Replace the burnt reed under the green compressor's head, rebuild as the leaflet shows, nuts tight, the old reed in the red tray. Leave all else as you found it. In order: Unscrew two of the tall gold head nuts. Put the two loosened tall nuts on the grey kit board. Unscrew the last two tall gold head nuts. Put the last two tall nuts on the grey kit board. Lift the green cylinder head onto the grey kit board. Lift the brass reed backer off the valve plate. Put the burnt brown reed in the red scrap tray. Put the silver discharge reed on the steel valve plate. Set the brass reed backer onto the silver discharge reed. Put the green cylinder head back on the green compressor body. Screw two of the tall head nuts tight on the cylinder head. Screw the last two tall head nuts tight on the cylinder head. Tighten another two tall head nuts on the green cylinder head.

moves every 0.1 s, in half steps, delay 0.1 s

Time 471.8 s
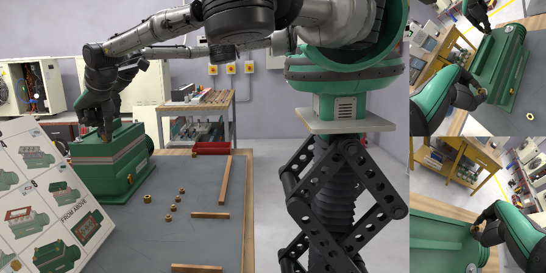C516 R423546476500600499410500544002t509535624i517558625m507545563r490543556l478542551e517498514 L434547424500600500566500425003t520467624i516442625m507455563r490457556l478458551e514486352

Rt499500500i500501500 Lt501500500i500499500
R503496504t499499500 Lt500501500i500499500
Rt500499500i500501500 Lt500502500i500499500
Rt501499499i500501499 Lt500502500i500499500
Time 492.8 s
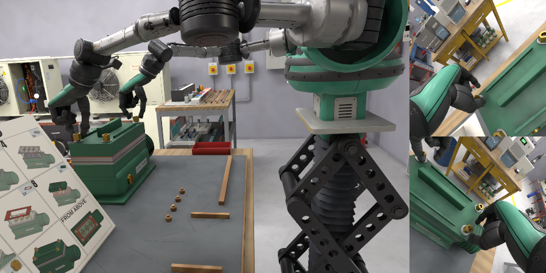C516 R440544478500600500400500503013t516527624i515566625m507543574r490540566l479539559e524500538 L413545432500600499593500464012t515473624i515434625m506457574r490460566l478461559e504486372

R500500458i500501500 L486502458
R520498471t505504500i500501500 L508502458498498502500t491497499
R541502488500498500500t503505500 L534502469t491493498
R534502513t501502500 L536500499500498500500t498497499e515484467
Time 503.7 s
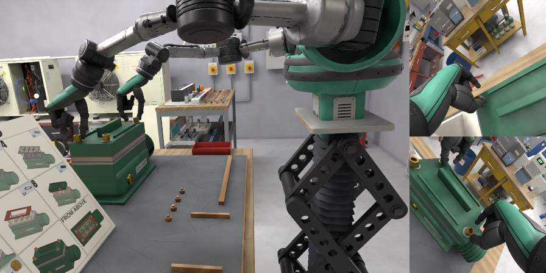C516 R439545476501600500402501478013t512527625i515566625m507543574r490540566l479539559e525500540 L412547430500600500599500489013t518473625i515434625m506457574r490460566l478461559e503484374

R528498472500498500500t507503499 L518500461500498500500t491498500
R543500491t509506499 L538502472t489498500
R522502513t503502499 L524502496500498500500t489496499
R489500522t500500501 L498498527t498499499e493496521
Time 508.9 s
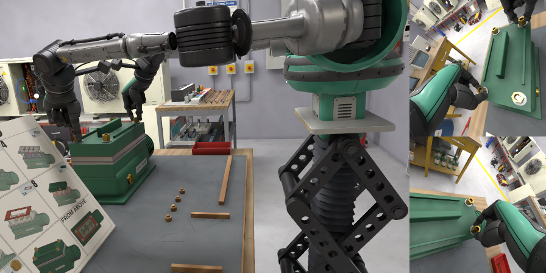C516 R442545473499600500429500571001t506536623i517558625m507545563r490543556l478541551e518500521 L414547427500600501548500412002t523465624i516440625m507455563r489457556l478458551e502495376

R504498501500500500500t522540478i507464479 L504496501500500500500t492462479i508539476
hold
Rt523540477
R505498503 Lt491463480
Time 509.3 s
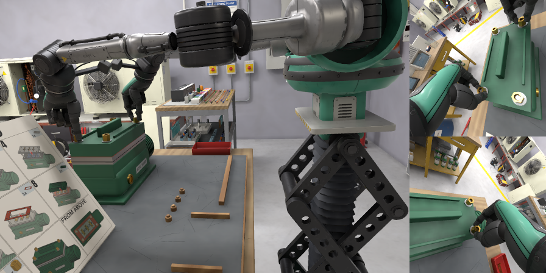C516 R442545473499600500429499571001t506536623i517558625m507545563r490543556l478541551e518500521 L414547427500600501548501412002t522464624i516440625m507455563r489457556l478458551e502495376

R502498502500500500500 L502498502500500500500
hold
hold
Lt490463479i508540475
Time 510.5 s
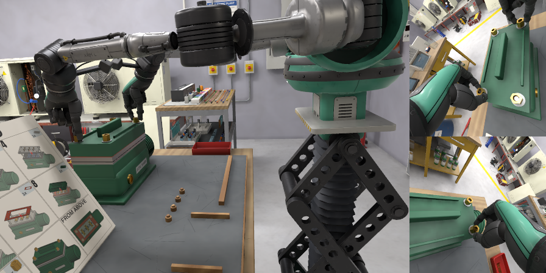C516 R443545474499600500429500571005t507533624i517562626m507545563r490543556l478541551e518500521 L415547427500600501548501412007t522467624i515437626m507455563r489457556l478458551e502495376

Rt505490501i498511499m500500506 L500498498t495509500i500489499m500501507r500502506l501502505
Rt506493500i499508499m500500506r500497505l501497504 Lt495507501i500493500m500503506r500502504l501503506
Rt504498500i499502500m499500506r500499505l501499504 Lt496503500i500499500m500501507r500502506l501501503
R502492500i500498500m499499505r500499505l501499504 L500492500m500500505r500501505l500500502
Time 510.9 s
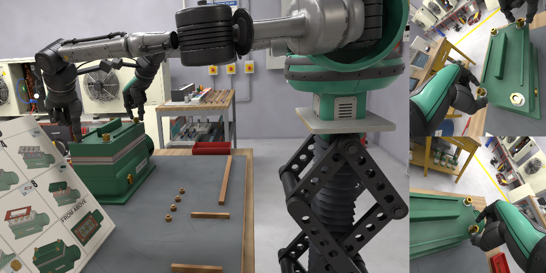C516 R443545474500600500429500571020t512523624i515572625m507544569r490541560l478540554e518500521 L415546427500600500548500412019t518476624i515427625m507456569r490459560l478460555e502495376

R500480500t502500500r500501503 L500482500t498500500l500500502
R496466501500496500500m500500502r500500502l500500502 L504466499500498500500
R488456502500490500500 L514456498500494500500r500500501
R482460503500482500500r500500501l500500501 L522460497500484500500l501500501
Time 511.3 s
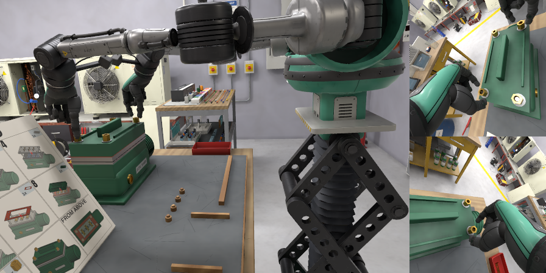C516 R443541474500600500429500570019t515523624i515571625m506543573r490540565l479539558e518498521 L415543427500600500548500412019t515477624i515429625m507456573r490460565l478460558e502493375

R478476503500472500500 L530474496498472500500
R474490504500466500500 L536490495500466500500r500500501
R470498504500464500500 L540496494500464500500l500501501e526476444
R469500507500464500500 L542500494500464500500e527476450
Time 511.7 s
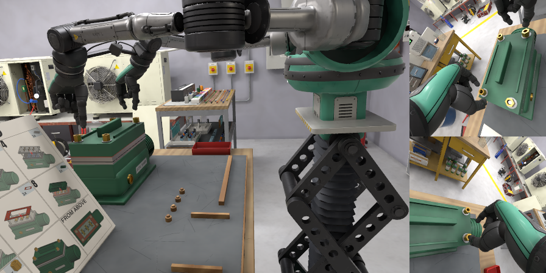C516 R438536474500600500418500557019t515523624i515571625m506544574r490540566l479539559e518496523 L421537426500600500562500422019t515477624i515429625m507456574r490460566l479460559e507489364

R467500507500462500500 L542498496500464500500e526472458
R468500505500462500500 L540502496502464498500l501500500
R468498503498462500500 L536498497502464500500
R468502505498464500500 L532506495500468500500
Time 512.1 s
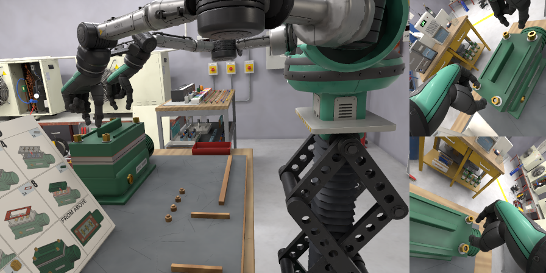C516 R431536476500600500406500533019t515523624i515571625m506544574r490540566l479539559e519496525 L429537425500600500580500440019t515477624i515429625m507456574r490460566l478461559e512484355

R471502506498464502500 L526510496500474498500
R474504504500468502500 L518520497500484498500
R480510503500472500500 L512532498
R486520502500482500500 L506536499500498500500
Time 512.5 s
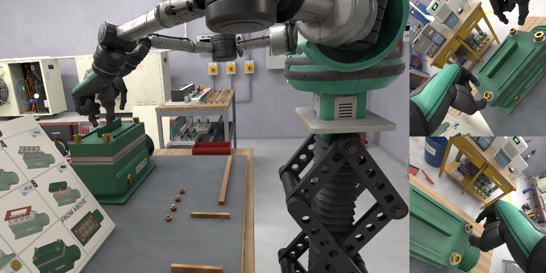C516 R426536476500600500400500509019t515523624i515571625m506544574r490540566l479539559e519497525 L434539424500600500589500455019t515477624i515429625m507456574r490460566l479461559e514483352

R490532501500492500500 L502532500
R494536501e499510496 L502522500
R498532500e500508498
R500522500e502506502
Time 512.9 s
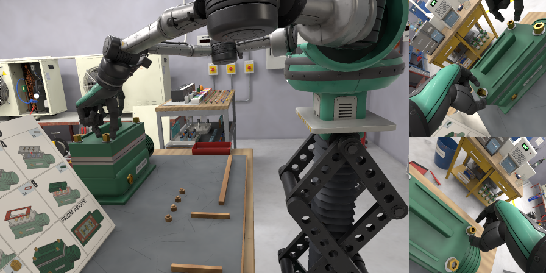C516 R423542477500600500400500500019t515523624i515571625m506544574r490540566l479539559e519499524 L435546424500600500590500456019t515477624i515429625m507456574r490460566l479461559e514486351

hold
hold
hold
hold
hold
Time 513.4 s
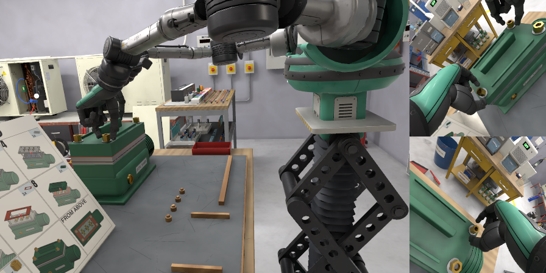C516 R423545477500600500400500501019t515523624i515571625m506544574r490540566l479539559e519499524 L435546424500600500590500456019t515477624i515429625m507456574r490460566l479461559e514486351

R500500502 L500498502
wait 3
R500500500500502500500 L500500502500504500500
R500500500500506500500 L500502502500506500500
R500500500498508500500 L500502502500508500500
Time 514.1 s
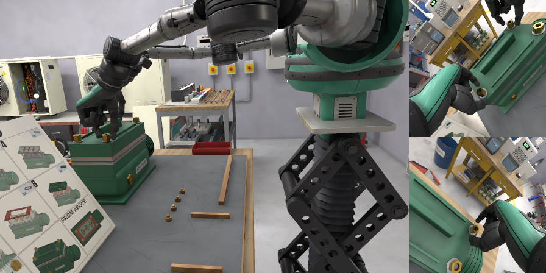C516 R423545477500600500400500501019t515523624i515571625m506544574r490540566l479539559e519500524 L435546424500600500590500456019t515477624i515429625m507456574r490460566l479461559e514486351

R502500500498508500500 L500502500500508500500
hold
hold
hold
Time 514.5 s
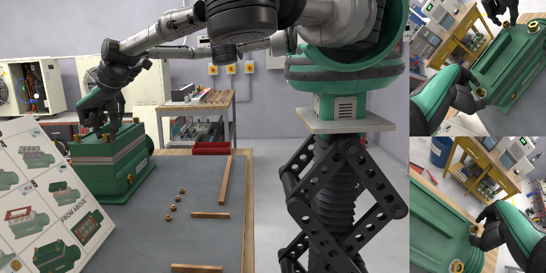C516 R423545477500600499400500506019t515523624i515571625m506544574r490540566l479539559e519500524 L435547425500600500587500451019t515477624i515429625m507456574r490460566l479461559e514486351

Rt500504500i500496500 Lt500495500i500503500
R500498500
Li500503500
Rt500503500i500496500 Lt500496500i500503500
Lt500496500i500503500
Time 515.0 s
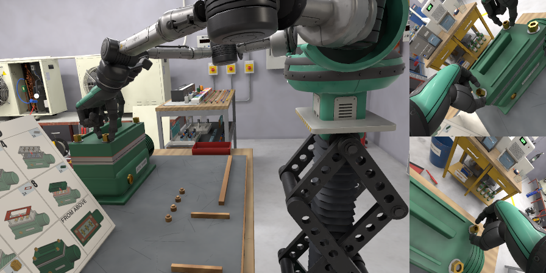C516 R423545477500600499400500506014t515527624i515568625m506544574r490540566l479539559e519500524 L435547425500600500587500451014t515472624i515432625m507456574r490460566l479461559e514486351

Rt500503500i500496500 Lt500496500i500503500
Rt500503500i500496500 Lt500496500i500503500
Ri500496500 Lt500498500i500503500
Rt500503500i500496500 Lt500501500i500503500
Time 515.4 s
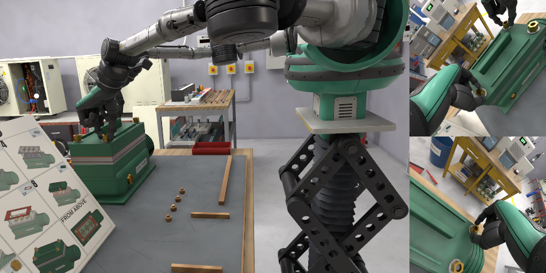C516 R423545477500600499400500506009t515530624i516564625m506544574r490540566l479539559e519500524 L435547425500600500587500451008t515469625i516435625m507456574r490460566l479461559e514486351

Rt500503500i500496500 Li500503501
Rt500503500i500501500 Li500504501
Rt500505499i501493498 Li500505500
Rt502520493i504478491m500500498r500500498l500501498 Li501507500
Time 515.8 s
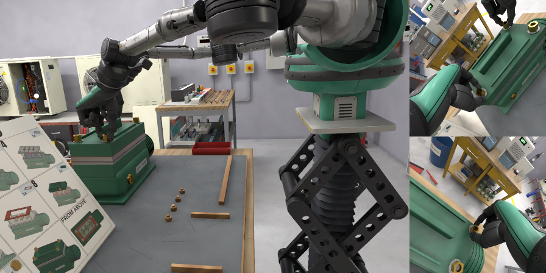C516 R423545477500600499400500506006t515532624i515562626m506544574r490540566l479539559e519500524 L435547425500600500587500451008t515470625i516438626m507456574r490460566l479461559e514486351

Rt504533484i507465482m500500497r500500497l501500497 Lt501491498i502510497r500500499
Rt505537480i508462478m500500497l501501497 Lt502476491i504524489m500500498r500500497l500500498
Rt504538480m500500497r500500497l501501498 Lt504463483i507536479m500500497
Rt505537480m500500497r500500497l501500498 Lt505460480i506538476m500500497r500500497l501500497
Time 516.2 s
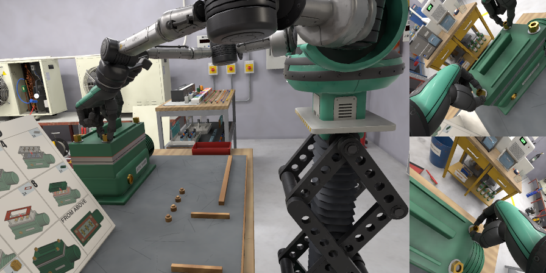C516 R423545477500600499400500506003t516534624i516559625m506544572r490540563l479539557e519500524 L434547425500600500587500451005t515468624i518441626m507456573r490460566l479461559e514486351

Rm500500497l500500498 Li503539476m500500497r500500497
R500498502500510500500m500500497r500500497l500500498 L502498502500508500500m500500497l501499498
R500498500500526500500 L500498500500522500500m500500497r500500497l501500498
R500498500502538500500m500500497r500501497l500501498 L500498500500534500500m500500497l500500498
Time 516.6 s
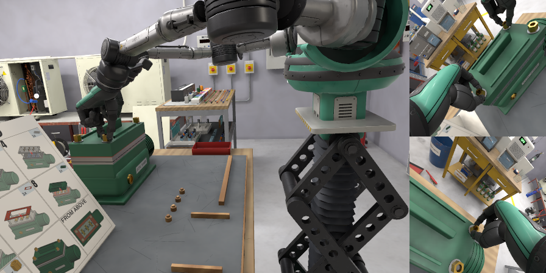C516 R423545477500600499400500508002t515534623i516559625m506544568r490540560l479540554e519500524 L435547425500600500586500450003t515467624i516442626m507456569r490460562l479461556e514486351

R500498502502544500500 L502498500500538500500m500500497r500500497l500500498e500504500
R500498502502544500500 L502498500500538500500
R501498504500544500500m500500497r500501498l500501498 L502498502500536500500t503462480i508539476m500500497r500499497l500499498
R501496504500544502500 L502498502500538500500
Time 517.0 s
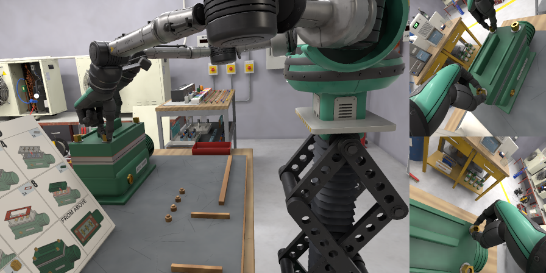C516 R423545477500600500406500535002t511534623i516559625m506544565r490541558l478541552e517499517 L434547424500600500572500430003t519466624i516441626m507456566r490460559l479460553e514488352

R503496504502544502500t513537481m500501498 L502498502500538500500
R503496504502544500500t515538480i507465479r499501499 L504498501500538500500t499463480m500499498r500499499l500499499
R503496506500544500500 L504498501500538500500
R505494505500536500500 L505498503500530500500t495464481r500499499l500499499
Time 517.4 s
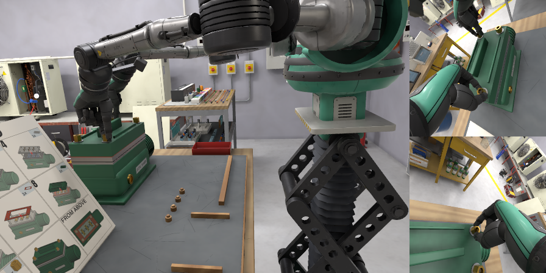C516 R422546476500600500421500562002t506534623i517557625m506545563r490542556l478542551e516498507 L434547424500600500552500414002t523466624i516441626m507456563r490459557l478459552e513491353

R507494505502520500500t519538480i506467480r500501500 L507496503500516500500
R507494505t521538480
Lt491464482r499498499
Rt522538479
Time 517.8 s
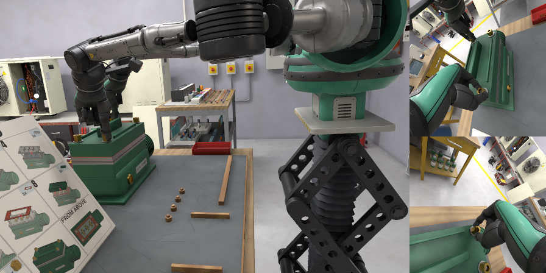C516 R422546476500600500432500574001t505535622i518556624m506545563r490543556l478542551e516497500 L434547424500600500540500408002t525465623i516441626m507455562r490458556l478458551e512492355

R504496501500500500500 L504496501500500500500
Rt523539479i506467481 Lt490464481i508540475
hold
Rt524539478 L505496503
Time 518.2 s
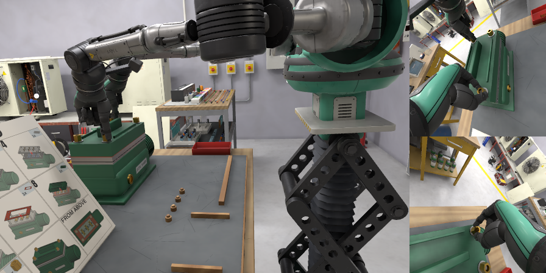C516 R422546476500600500432500574001t505535622i518556624m506545563r490543556l478542551e516497499 L434547424500600501540501409002t525465624i516441626m507455562r489457556l478458551e512492355

R507496503t516525490i502479490 Lt496478491i505526488
R507496505t503505499i501496499 L507496503t498496499i501505499
R505494505t499499500i499501500 L507498503498502500500t500501500i500499500
Rt498498500 L507498503t500501500i500498500
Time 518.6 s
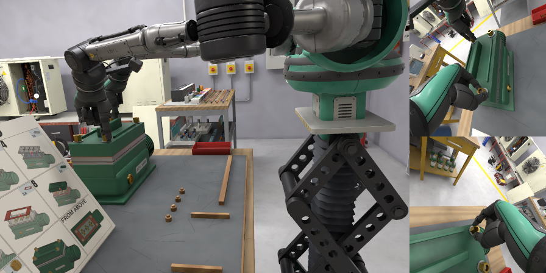C516 R423546477499600500432500574002t507534623i520557625m506545563r490543556l478542551e516497500 L434547424500600501541501409003t525466624i516441626m507455562r489457556l478458551e512492355

Rt499498499i498501499 Lt500501499i500499499
R504498501t500498499i499501499 Lt500502499i500499499
Rt503493500i499507499m500499503r500498502l500499502 Lt497507500i500494499m500501503r500502502l500501502
Rt506493501i498509500m500499506r500499504l500499503 Lt494507501i500493500m500501504r500501504l500501503
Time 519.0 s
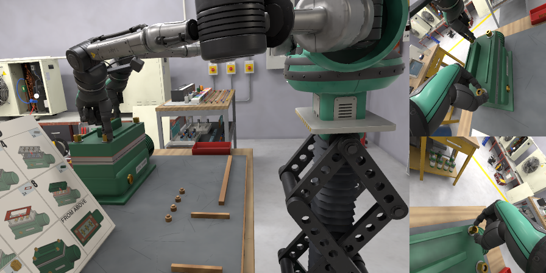C516 R423545477499600500433500574007t505531622i517561625m506545563r490543556l478542551e516497500 L435547425500600500540500408006t525468623i515438626m507455562r489457556l478458551e512492355

Rt507495502i498509501r500498507l501498506 Lt493505501m500501508r500502507l501503504
Rt506498502i499503501m500500506l500499504 Lt494502501m499501507l501501505
R500496500t504495501i500505500m500500506r500500504l500500503 L500496500500498500500t496505500i500496500m499500507r500500504
R500484500500496500500t503490500i500509500m500499504r500500502l500500502 L500490502500494500500t497510500i499491500m500501503r500500502l500500503
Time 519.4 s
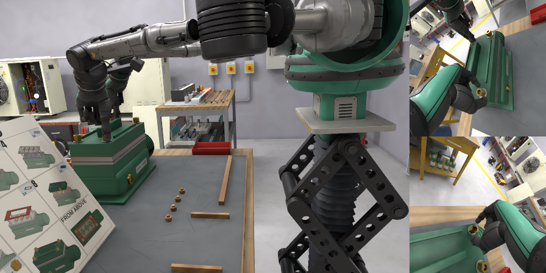C516 R423545477500600500432500574018t512525624i515570625m506544569r490541562l478540556e516497500 L435547425500600500540500408016t518474624i515431625m507456570r490459562l478461555e512492355

R502466500500492500500t501485500i499514500m500500502r500500502e499480520 L502480502500488500500t498515500i499486500m500500502r500500502l501501502
R508444501500484500500t501483500i500516500m500500501e496468543 L502464500500480500500t499518500i500483500m500500501l500500502
R525432502500478498500t500488500i500511500r500500502l501500501 L504452497500472500500i500488500r500500502l501500502
R551438505500474498500r500499501 L510450497500466500500m500500501r500501501
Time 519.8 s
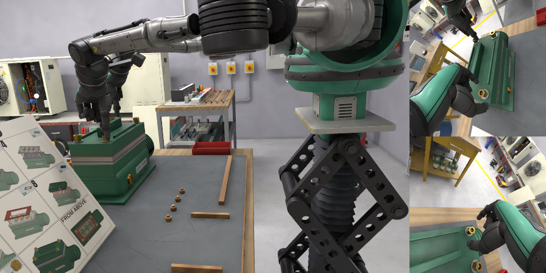C516 R423539477499600500428500570038t515511625i515584626m506544573r490541565l478540558e516493504 L435543425500600500547500412037t515488624i515417626m506457573r490459565l479461558e512490354

R576450507498474498500 L515452494500466500500
R596466508498472498500l500499501 L525456488500464500500
R604474507500472498500 L532462481500462500500
R608478506500474498500e536498592 L541468474500462500500e539474464
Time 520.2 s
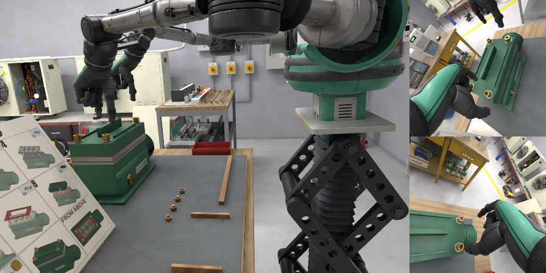C516 R434529478499600500418500558047t515504624i515589626m506544574r490540566l479540559e518491525 L437534424500600500564500423047t515496624i515411626m506457574r490460566l479461560e516485349

R604476505500474498500e536494578 L546472471500462498500
R596478506500476498500e536496567 L550474468500462498500
R584482506500478498500e532500554 L550476470500462500500
R561488503499484496500e524500539 L547478473500464500500
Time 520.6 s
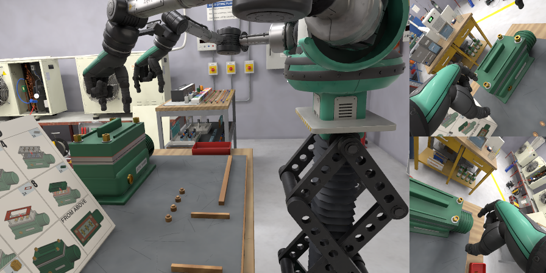C516 R457523480499600500408499539048t515504624i515589626m506544574r490540566l478539559e526491542 L446527418500600500584500446047t515496624i515411626m506457574r490460566l479461560e524481341

R537492503500490498500 L541482476500468498500
R516496500 L530488481500478498500
L516490487500486498500
R500500498500500498500 L507496495
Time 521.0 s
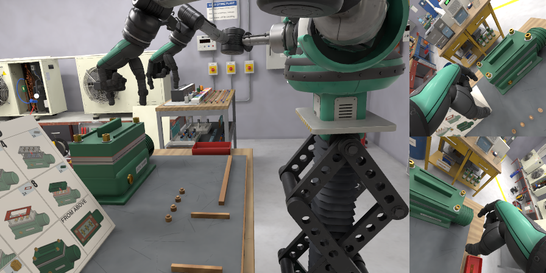C516 R467522480499600500405499532048t515504624i515589626m506544574r490540566l478539559e529491548 L455524413499600501594501465047t515496624i515411626m506457574r490460566l479461560e531481336

R498500500
hold
hold
hold
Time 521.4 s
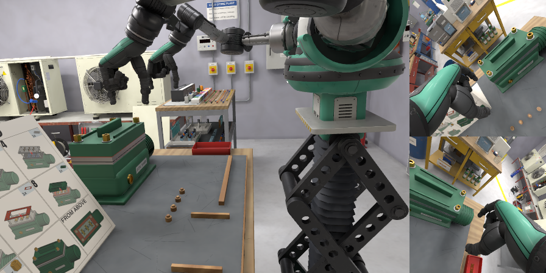C516 R466522480500600500405500532048t515504624i515589626m506544574r490540566l478539559e529491547 L456523412500600500595500468047t515496624i515411626m506457574r490460566l479461560e531480336

hold
hold
hold
hold
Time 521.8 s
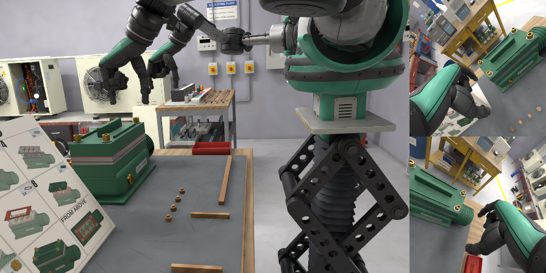C516 R466522480500600500405500532048t515504624i515589626m506544574r490540566l478539559e529491547 L456523412500600500595500468047t515496624i515411626m506457574r490460566l479461560e531480336

hold
hold
hold
hold
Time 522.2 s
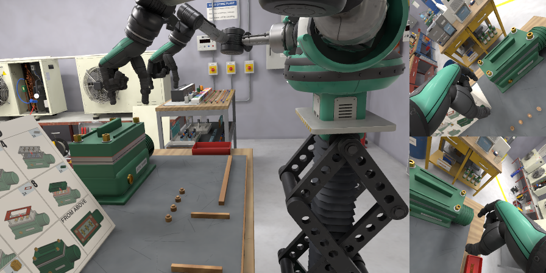C516 R466522480500600500405500532048t515504624i515589626m506544574r490540566l478539559e529491547 L456523412500600500595500468047t515496624i515411626m506457574r490460566l479461560e531480336

done
